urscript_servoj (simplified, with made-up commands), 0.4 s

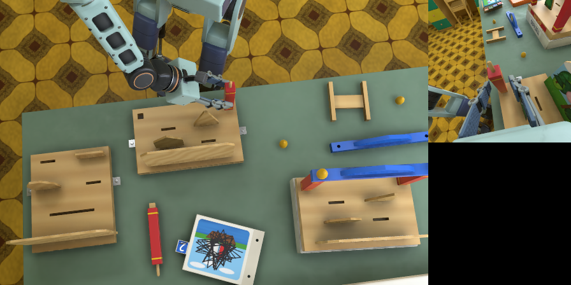R joints 10 42 26 133 46 32 26, 252 245 133, -37 57 -73, 85 53 -1, 50. Torso joints 386. Camera 634 395 1194, -23 -10 -97, -42 91 0
servoj([0.1676, 0.7405, 0.4531, 2.3254, 0.8044, 0.5628, 0.4556])
rq_move(162)
set_torso([0.386])

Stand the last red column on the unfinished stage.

servoj([0.1968, 0.5399, 0.4042, 2.3171, 0.7404, 0.7446, 0.5780])
rq_move(151)
